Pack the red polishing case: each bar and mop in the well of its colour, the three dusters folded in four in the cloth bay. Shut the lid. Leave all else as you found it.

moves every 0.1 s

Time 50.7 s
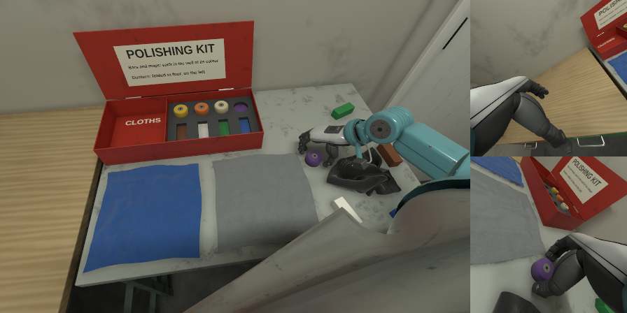C555 R558637346501600501425500566059t515510624i521584625m504584625e614581270 L367549229500600500552500415096t515512623i521394624m504394625e403518142 E469554

hold
Ri500495500m500495500
Rt500504500i500495500m500495500
Rt500504500i500495500m500495500
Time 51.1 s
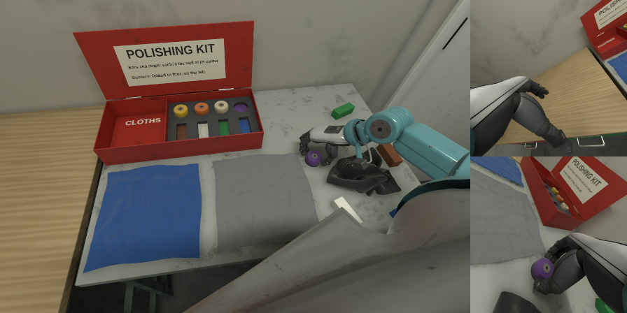C555 R558637346501600501425500566046t515516624i521577625m504577625e614581270 L367549229500600500552500415096t515512623i521394624m504394625e403518142 E469554

Ri500495500m500495500
Rt500504500i500495500m500495500
Rt500499500i499500500m500495500
Rt501500500i500499500m501500500
Rt501506499i500497499m500500499
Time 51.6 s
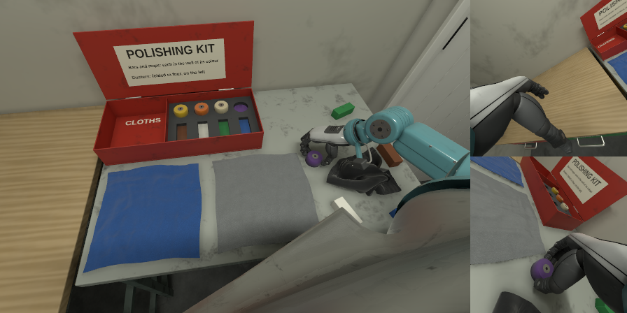C555 R558637346501600501425500566042t515516624i521574625m504573625e614581270 L367549229500600500552500415096t515512623i521394624m504394625e403518142 E469554

Rt501512498i500493499m500499499
Rt500514498i500492498m500497499
Rm500496499
Ri499491498m500495499
